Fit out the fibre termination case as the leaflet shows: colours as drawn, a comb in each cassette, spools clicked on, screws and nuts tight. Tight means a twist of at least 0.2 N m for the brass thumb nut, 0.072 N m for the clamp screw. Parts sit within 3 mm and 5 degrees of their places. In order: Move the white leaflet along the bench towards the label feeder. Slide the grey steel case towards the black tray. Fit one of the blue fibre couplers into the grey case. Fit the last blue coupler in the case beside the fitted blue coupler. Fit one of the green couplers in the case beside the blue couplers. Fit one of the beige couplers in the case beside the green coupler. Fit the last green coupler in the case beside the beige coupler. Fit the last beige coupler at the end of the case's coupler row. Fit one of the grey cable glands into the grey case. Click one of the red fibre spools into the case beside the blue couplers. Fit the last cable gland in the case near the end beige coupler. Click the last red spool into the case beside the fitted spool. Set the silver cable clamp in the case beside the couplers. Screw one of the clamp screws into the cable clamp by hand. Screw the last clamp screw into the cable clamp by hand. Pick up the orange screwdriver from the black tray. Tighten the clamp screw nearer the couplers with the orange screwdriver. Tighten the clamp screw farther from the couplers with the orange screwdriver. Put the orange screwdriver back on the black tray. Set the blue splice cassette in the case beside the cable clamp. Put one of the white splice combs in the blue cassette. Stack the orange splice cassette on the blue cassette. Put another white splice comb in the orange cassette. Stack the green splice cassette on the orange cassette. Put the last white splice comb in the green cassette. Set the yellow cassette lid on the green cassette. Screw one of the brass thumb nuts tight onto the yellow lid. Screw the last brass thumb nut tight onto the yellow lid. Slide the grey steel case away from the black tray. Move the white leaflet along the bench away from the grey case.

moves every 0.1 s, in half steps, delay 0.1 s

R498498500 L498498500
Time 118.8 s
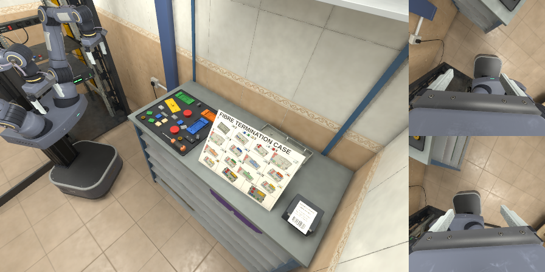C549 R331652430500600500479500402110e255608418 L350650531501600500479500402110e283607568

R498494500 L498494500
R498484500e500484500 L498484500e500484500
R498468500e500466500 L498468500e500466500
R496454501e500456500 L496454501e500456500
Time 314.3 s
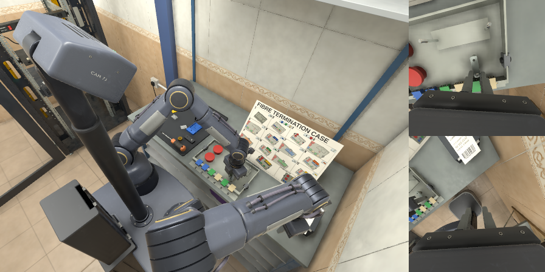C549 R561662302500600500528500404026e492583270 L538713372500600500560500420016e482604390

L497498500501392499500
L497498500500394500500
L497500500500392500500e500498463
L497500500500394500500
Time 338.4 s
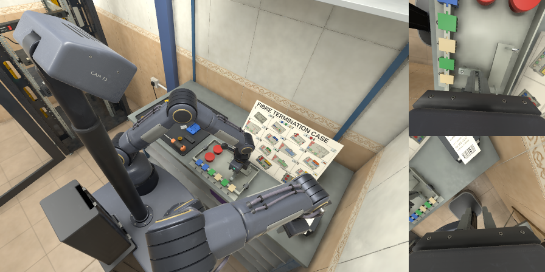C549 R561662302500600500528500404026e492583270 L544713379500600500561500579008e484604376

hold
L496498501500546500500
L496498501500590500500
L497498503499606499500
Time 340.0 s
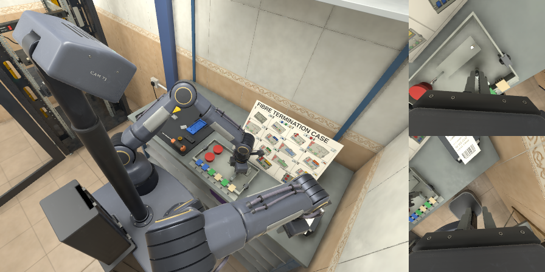C549 R561662302500600500528500404026e492583270 L544713379500600500495500400008e484611401

L497500500499608499500
L497500500497608500500e501526535
L497500500499608501500
L497500500500608500500
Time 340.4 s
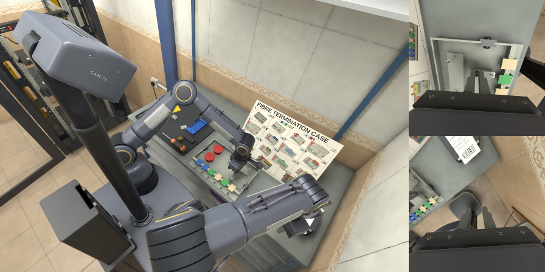C549 R561662302500600500528500404026e492583270 L544713378500600500425500434008e484615408

L497500500499608499500
L497500500499608499500
L497500500499606499500e500526525
L497500500500608500500
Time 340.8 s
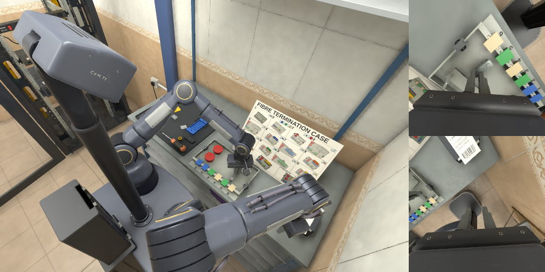C549 R561662302500600500528500404026e492583270 L544713378500600500400500509008e484620414

L497500500500606500500
L496500501497606500500
L496500501497600500510
L496500501500562500508e500518514
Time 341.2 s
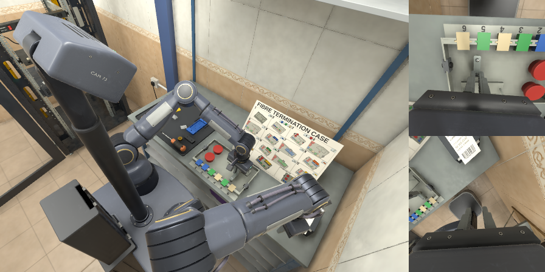C549 R561662302500600500528500404026e492583270 L544713378500600500438500579008e484625418

L497500500500518500500
L497500497500460500500
L497498497500414500500
L497498497501396499500
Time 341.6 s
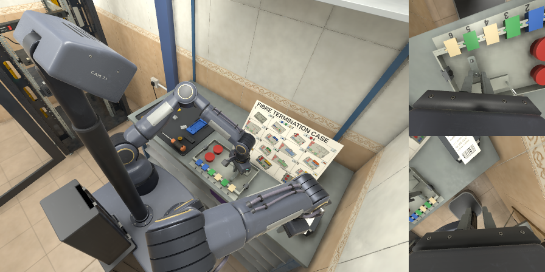C549 R561662302500600500528500404026e492583270 L544713379500600500457500590018e484627419

L497498500501394499500
L499498499500392500500e500482483
L500498500500390500500
L500496500500392500500
